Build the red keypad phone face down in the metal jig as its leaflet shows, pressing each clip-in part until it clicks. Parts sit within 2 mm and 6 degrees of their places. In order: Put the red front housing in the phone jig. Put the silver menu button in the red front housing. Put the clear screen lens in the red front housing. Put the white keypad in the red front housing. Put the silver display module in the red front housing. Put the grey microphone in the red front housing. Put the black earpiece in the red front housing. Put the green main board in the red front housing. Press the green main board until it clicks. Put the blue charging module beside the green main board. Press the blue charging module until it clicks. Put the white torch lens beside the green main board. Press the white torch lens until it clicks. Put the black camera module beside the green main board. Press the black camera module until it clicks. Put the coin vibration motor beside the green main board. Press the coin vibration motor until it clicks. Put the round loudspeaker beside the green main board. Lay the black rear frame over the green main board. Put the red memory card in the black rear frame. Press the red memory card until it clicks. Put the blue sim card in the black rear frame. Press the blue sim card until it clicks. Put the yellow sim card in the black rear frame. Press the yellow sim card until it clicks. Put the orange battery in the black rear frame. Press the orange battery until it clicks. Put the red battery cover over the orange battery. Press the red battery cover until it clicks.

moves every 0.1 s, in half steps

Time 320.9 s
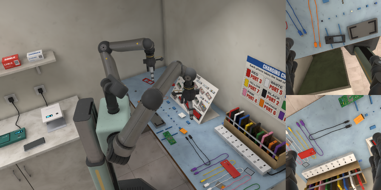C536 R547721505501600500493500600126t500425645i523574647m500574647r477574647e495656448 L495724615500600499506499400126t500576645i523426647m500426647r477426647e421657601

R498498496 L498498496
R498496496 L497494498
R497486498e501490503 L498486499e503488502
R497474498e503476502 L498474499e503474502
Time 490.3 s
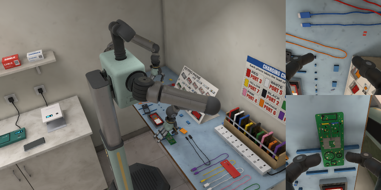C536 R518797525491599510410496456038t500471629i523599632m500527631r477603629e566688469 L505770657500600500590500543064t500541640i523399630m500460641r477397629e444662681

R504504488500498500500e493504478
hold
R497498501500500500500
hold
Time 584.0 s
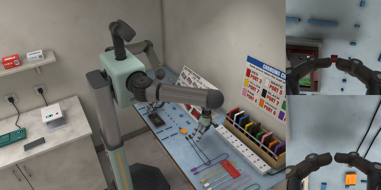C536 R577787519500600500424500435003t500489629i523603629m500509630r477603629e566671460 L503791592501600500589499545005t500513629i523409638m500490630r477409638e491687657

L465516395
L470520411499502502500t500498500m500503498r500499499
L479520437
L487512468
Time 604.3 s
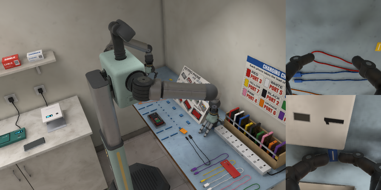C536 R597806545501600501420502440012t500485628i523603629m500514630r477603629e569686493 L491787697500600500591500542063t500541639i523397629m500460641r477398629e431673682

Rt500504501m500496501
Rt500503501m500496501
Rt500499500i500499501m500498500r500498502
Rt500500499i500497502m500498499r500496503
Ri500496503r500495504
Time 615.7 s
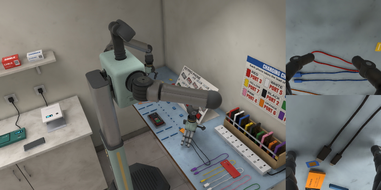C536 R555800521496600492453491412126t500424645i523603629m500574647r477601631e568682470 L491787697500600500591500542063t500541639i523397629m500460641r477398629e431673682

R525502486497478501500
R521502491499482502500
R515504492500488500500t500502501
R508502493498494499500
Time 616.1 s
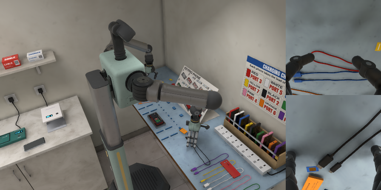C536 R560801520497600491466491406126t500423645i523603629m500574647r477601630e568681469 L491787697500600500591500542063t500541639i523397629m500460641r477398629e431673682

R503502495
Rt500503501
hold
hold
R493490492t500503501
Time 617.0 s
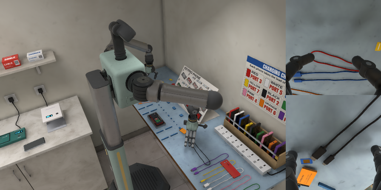C536 R554797518497599490467490406126t500425645i523603629m500574647r477601630e568680467 L491787697500600500591500542063t500541639i523397629m500460641r477398629e431673682

R448498486
R463504489
R479512493
R490516497
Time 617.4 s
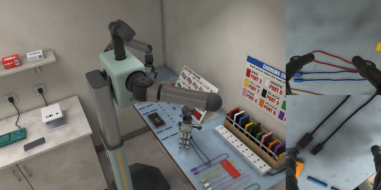C536 R546798516497599490467490406126t500424645i523603629m500574647r477601630e567682467 L491787697500600500591500542063t500541639i523397629m500460641r477398629e431673682

R496516498
R499510497
hold
hold
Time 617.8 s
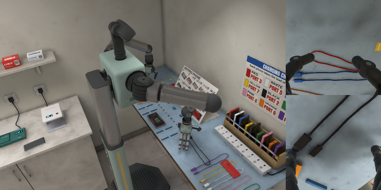C536 R546800516497600491467490406126t500424645i523603629m500574647r477601630e567683467 L491787697500600500591500542063t500541639i523397629m500460641r477398629e431673682

hold
Rt500501500
hold
hold
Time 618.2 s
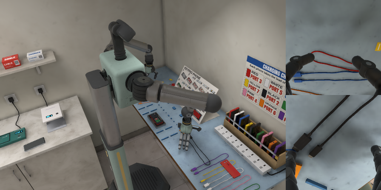C536 R546800516497600491467490406126t500424645i523603629m500574647r477601630e567683467 L491787697500600500591500542063t500541639i523397629m500460641r477398629e431673682

R509500505
R520500509
R533500511
R541500508e505490516
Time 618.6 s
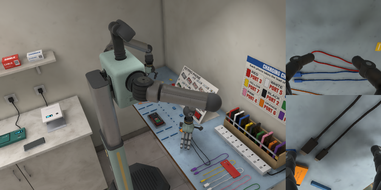C536 R550800518497600491467490406126t500424645i523603629m500574647r477601630e567683468 L491787697500600500591500542063t500541639i523397629m500460641r477398629e431673682

R549502506
R550502504
R549500501
R551502498t500502501
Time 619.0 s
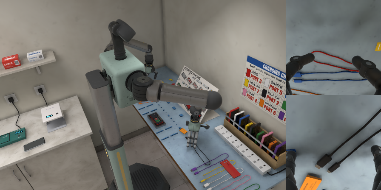C536 R561800519497600491467490406126t500424645i523603629m500574647r477601630e568681469 L491787697500600500591500542063t500541639i523397629m500460641r477398629e431672682

R549502497
R541500495
R532502492
R523502494
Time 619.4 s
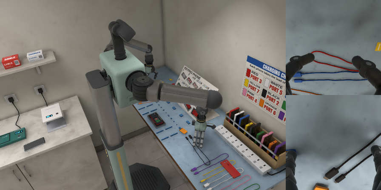C536 R570800519497600491467490406126t500424645i523603629m500574647r477601630e568680469 L491787697500600500591500542063t500541639i523397629m500460641r477398629e431672682

R512502495
hold
hold
hold
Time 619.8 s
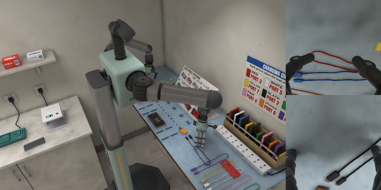C536 R572800519497600491467490406126t500424645i523603629m500574647r477601630e568680469 L491787697500600500591500542063t500541639i523397629m500460641r477398629e431672682

hold
hold
Rt500502501
hold
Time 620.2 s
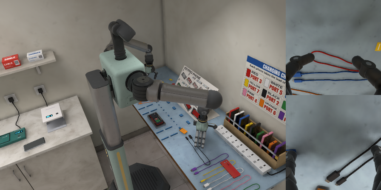C536 R572800519497600491467491406126t500424645i523603629m500574647r477601630e568680469 L491787697500600500591500542063t500541639i523397629m500460641r477398629e431672682

hold
hold
R499490497
R498480499t500503501m500498500r500501499
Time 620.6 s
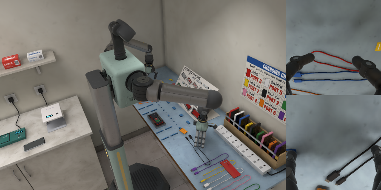C536 R572799519497600491467490406126t500425645i523603629m500574647r477601630e568679469 L491787697500600500591500542063t500541639i523397629m500460641r477398629e431673682

R501482507t500505500m500495500
R502488513t500508500m500492500
R504494514t500510499m500490499
R504494514t500510499m500490499r500502498
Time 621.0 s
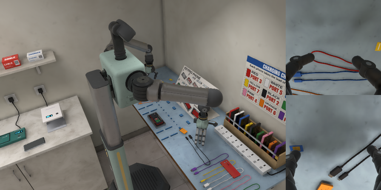C536 R573797521497599490467490406115t500433646i523603629m500565647r477601631e569678471 L491787697500600500591500542063t500541639i523397629m500460641r477398629e431672682

R504496514t500508499m500490499
R506496514t500507500m500490500
R507498513503502499500t500506500m500489500
R505498512t500506500m500488500
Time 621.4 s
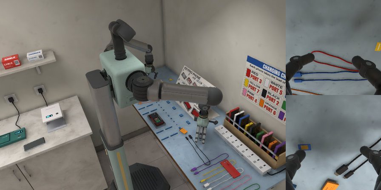C536 R574796525497600491466490406094t500441645i523603629m500553646r477600631e569678474 L491787697500600500591500542063t500541639i523397629m500460641r477398629e431672682

R504500514503502499500t500507499m500488496
R504500514505502498500t500508500m500488492
R506502514505504498500t500508500m500489488
R505502512t500508498m500490487
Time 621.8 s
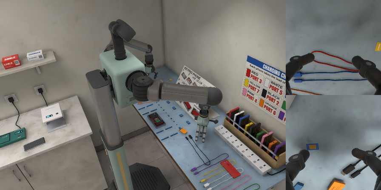C536 R576796528498600494464493407071t500449645i523603629m500537639r477600631e569679475 L491787697500600500591500542063t500541639i523397629m500460641r477398629e431672682

R504502514504502497500t500509495m500490491
R504500514505502498500t500509492m500490496
R504500514505504498500t500510489m500491499
R505502512t500510488m500495500
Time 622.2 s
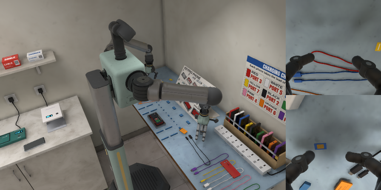C536 R577797532498600497462496407047t500460638i523603629m500525631r477600631e569680476 L491787697500600500591500542063t500541639i523397629m500460641r477398629e431672682

R505502512504502497500t500510491m500497500
R506502514505502498500t500508495e502498513
R504504514t500507498m500499500e502502517
R503506511t500506500
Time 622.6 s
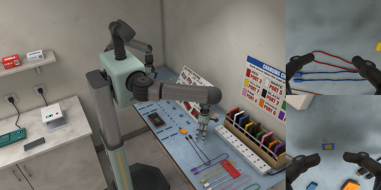C536 R578798536499600499461499408034t500471629i523603629m500523631r477600631e570680478 L491787697500600500591500542063t500541639i523397629m500460641r477398629e431673682

R502510508t500505500r500503497
R504510509
Rt500502500
hold
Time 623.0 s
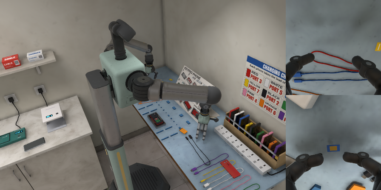C536 R579800538499600499461499408029t500475629i523603629m500522631r477600631e570681480 L491787697500600500591500542063t500541639i523397629m500460641r477398629e431672682

Rr500504497
hold
Rr500502498
hold
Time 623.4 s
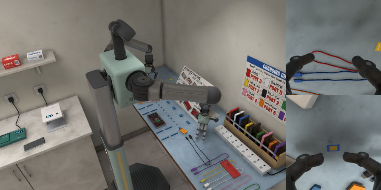C536 R579800538499600499461499408029t500476629i523603629m500522631r477603629e570681480 L491787697500600500591500542063t500541639i523397629m500460641r477398629e431672682

hold
R499518497500504500500
R500534496500506500500
R498532495
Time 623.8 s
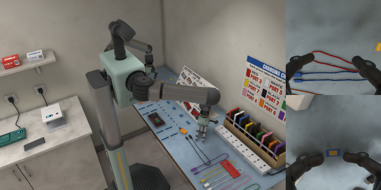C536 R579805537499600499459499409029t500476629i523603629m500522631r477603629e569684481 L491787697500600500591500542063t500541639i523397629m500460641r477398629e431672682

R499520497
R499510497
hold
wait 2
Rt500502501m500497501
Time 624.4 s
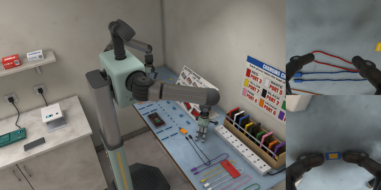C536 R579806537500600499459499409028t500477628i523603629m500522630r477603629e569685482 L491787697500600500591500542063t500541639i523397629m500460641r477398629e431672682

Rt500504501m500496501
Rm500496501
Rm500496501
Rt500503501m500496501
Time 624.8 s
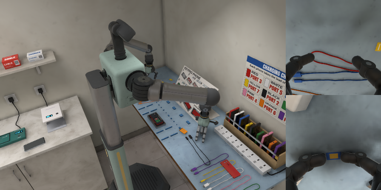C536 R579806538500600499459499409022t500479628i523603629m500519630r477603629e569685482 L491787697500600500591500542063t500541639i523397629m500460641r477398629e431672682

Rm500496501
Rt500503501m500495501
Rt500500499i500498501m500498499r500499501
R497506496500500500500i500494505m500497498r500495505
R497506496i500494505r500494505
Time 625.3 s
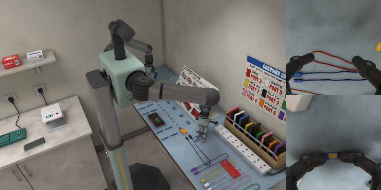C536 R579806538500600499459499409019t500480629i523601630m500517631r477602629e569685482 L491787697500600500591500542063t500541639i523397629m500460641r477398629e431672682

R497500496r500494505
R497494496i500495504
R499484497t500502500i500494505m500498500r500495504
R499474497
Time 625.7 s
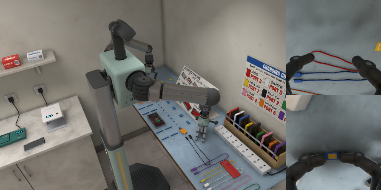C536 R579805537500600499459499409019t500479628i523596634m500516630r477596634e569684481 L491787697500600500591500542063t500541639i523397629m500460641r477398629e431673682

R499474497i500495504r500497502
Ri500497502m500497499
Ri500499500r500498501
Rr500498501
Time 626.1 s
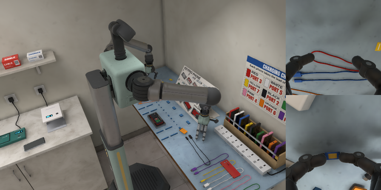C536 R579801537500600499459499409019t500480629i523592638m500516630r477593637e570683480 L491787697500600500591500542063t500541639i523397629m500460641r477398629e431672682

Ri500499500r500498501
hold
hold
R493480496 L505482473493496501500t500497495m500503495
R488462493 L515468447485492499500t500493491m500507491
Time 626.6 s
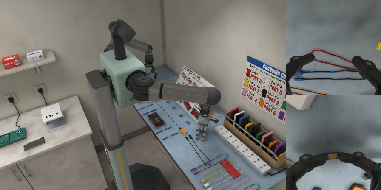C536 R579800537500600499459499409019t500480629i523590638m500516630r477591638e570682479 L492786695500600498590501543062t500540639i523397629m500461640r477398629e431672682

R485456490502500501500 L525466420476490498500t500491490m500510490
R483460489505500503500 L532470397469486499500t500491493m500510494
R489470492516500508500 L538474387464484499500m500510497
R493480492529500513500 L540478383462484500500t500496499m500510499
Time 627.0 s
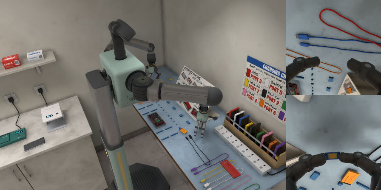C536 R576792536497600505459503409019t500480629i523590638m500516630r477591638e569678471 L499779674502597476585511551040t500530629i523397629m500473631r477398629e432672682

R495486493534500516500 L540482383462486500500t500497500m500505500e530508500
R493486492534500516500e479500434 L541486381462486500500t500497501m500505500e529508497
R494484494534500516500e478504440 L542486384462484498500t500496501m500504500
R494484494533500515500e474510443 L543488387462484498500t500493501
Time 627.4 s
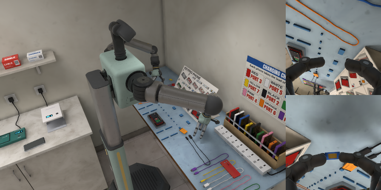C536 R574788536485594530457521412019t500480629i523590638m500516630r477591638e564678455 L508775648506587451579526555029t500527628i523397629m500480631r477398629e437674682

R492486494534500516500e476512451 L544490383460484499500t500495500
R494486494534500516500 L545492386461484497500t500496500
R492486494534500516500 L548492385461484497500t500499500
R492486494534500516500 L552492382461484497500t500499499i500502502m500505498r500501501
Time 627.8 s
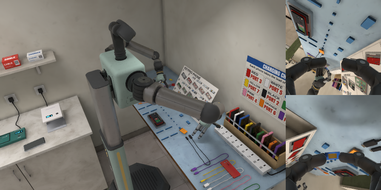C536 R573785535474581553454537420019t500480629i523590638m500516630r477591638e558680444 L518773622513569429573542554023t500522629i523397629m500482630r477398629e442682680

R492488494534500516500 L552494385462482498500t500499500i500500501m500501500r500499500
R491488495534500516500 L553496388462482498500m500501500
R491486495534500516500 L554498386461482497500t500498500m500498501
R491488495533502515500 L555498389462482498500r500501501e537568470
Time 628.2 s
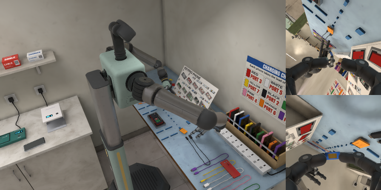C536 R571782534465561571448551431019t500480629i523590638m500516630r477591638e554685440 L530771596523546414566557549020t500521629i523398630m500483630r477398629e448695676

R491488495533502515500 L556498387462482498500i500499499r500499499
R490488497534500516500 L559500389461482497500r500499499
R490488497534500516500 L559502386461482497500
R492488498534500516500 L559504391463482496500
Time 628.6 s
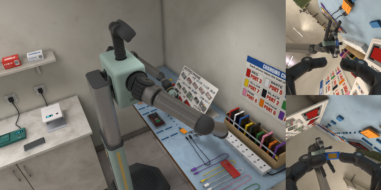C536 R569779534460537584441560445019t500480629i523590638m500516630r477591638e552692439 L543770572534520408561570538020t500520629i523399630m500482630r477398630e457713666

R490488497534500516500 L556508396465484497500
R489488499534500516500 L549512408471486498500
R489488499533500515500 L538512429482490500500
R489490499531500514500 L529512445
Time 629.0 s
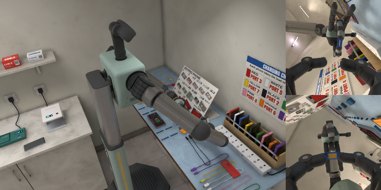C536 R568776533456509590434564461018t500480629i523590638m500516630r477591638e548703440 L555772552542500409558577527020t500520629i523399630m500482630r477399630e463729650

R493494501519502510500 L526510455
Rt500502500m500498500 L525508452
Rt500501501i500512491m500500501r500512491 L525506454
Rt500504501m500497501 L521506461
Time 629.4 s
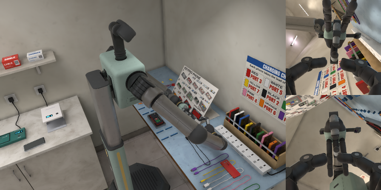C536 R567776533457500590431564467014t500482628i523592637m500513630r477593637e545708441 L561774541543500410558577527020t500520629i523399630m500482630r477399630e470733641

Rt500505501m500496501 L512504477
Rt500505500
Rt500505500m500495500r500501499
Rt500505500m500495500
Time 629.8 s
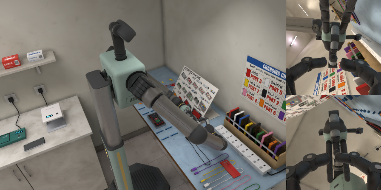C536 R567776533457500590431564467005t500486629i523602629m500509631r477603629e545708441 L563774538543500410558577528020t500520629i523399630m500482630r477399630e472733638

Rm500495500
Rt500504500
Rt500505500
hold
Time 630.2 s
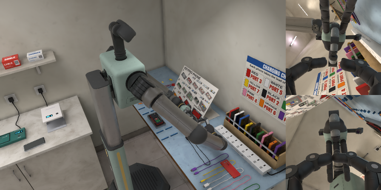C536 R567776533457500590431564467000t500491630i523602629m500506631r477603629e545708441 L563774538543500410558577528020t500520629i523399630m500482630r477399630e472733638

R496496503t500502498i500499502m500496498r500498502 L496498503
R495496504i500497503m500495497r500494505 L495498504
Rt500501498i500495504
Ri500494505r500494505
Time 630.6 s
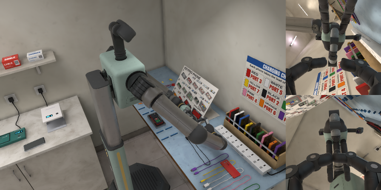C536 R567775534457500590431564467000t500491629i523599632m500505631r477598633e546708441 L563774539543500410558577528020t500520629i523399630m500482630r477399630e471733638

Ri500494505m500496498r500494504
Ri500494504
R496494503492502498500t500498504i500497502m500501503r500498502 L492496514e502492510
R497488505479506498500t500478516i500502498m500525517r500504497 L482494534
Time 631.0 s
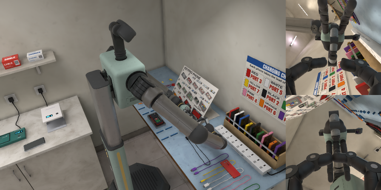C536 R567775534458502591431564466000t500490630i523593637m500505631r477593637e546707440 L562774540543500410558577528020t500520629i523399630m500482630r477399630e471733639

R497486505467508498500t500449519i500508494m500557518r500508494 L471490559m500501500
R497490505462510498500t500442513i500509493m500564511 L459490580t500497499i500500499m500504498r500500499
R497496505463510496500t500454503r500505496 L452492594509504500500t500499500i500499499m500501500r500499499
R499500506461510497500t500474497m500523496r500504496 L445498602523510499500t500497499i500500499m500504498r500499499
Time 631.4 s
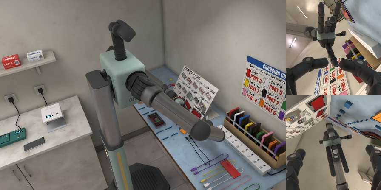C536 R567774535466530589428553455116t500435648i523601630m500569648r477599632e547694434 L553773559542505409558575531016t500518628i523401632m500484630r477401632e463727652

R499502506461510497500t500485496r500504496 L441502602532514499500t500500501i500497498m500499501
R500504504461510497500 L439504606537516499500i500496496r500496496
R498504504461510497500 L436506606538518500500i500496496e481410565
R499504506461510497500 L439508606538518502500i500498498
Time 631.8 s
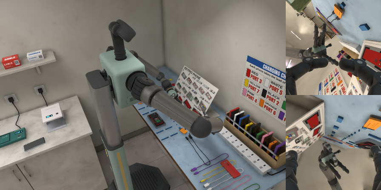C536 R568776536472552581425541448126t500425646i523602630m500573647r477599633e547687431 L541775579533527409562566542017t500518629i523398630m500484630r477400632e456709668

R500504509461510497500 L442508612540518501500r500497498
R500506509461510497500 L446508614540518501500
R499506506461510497500 L449508613540518501500r500497497
R499508506461510497500 L452508615540518501500
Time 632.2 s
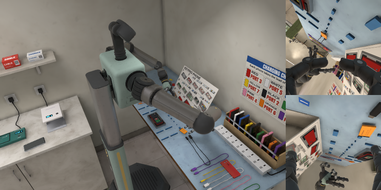C536 R568778537480577561421524444126t500424645i523602629m500573647r477599633e550684434 L528778607521556420569550553017t500518629i523398629m500484630r477398630e450693677

R500508509461512497500 L456508612540520501500r500499499
R500508509461512497500e541492556 L460510613540518501500e502444513
R500510509461510497500 L465510617542518502500
R501512507461510497500 L469508617542518502500
